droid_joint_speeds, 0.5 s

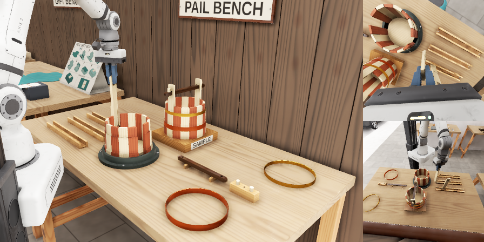R joints 33 19 106 0 54 -9, 473 -269 257, 1 -1 -100, 41 91 0, 9. Torso joints 506. Base. Camera -790 -354 547, 93 -14 -35, -15 -99 1

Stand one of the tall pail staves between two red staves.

[0.14, -0.17, 0.31, 0.00, -0.14, 0.81, 1.00, 0.000, 0.000, 0.000, 0.000]
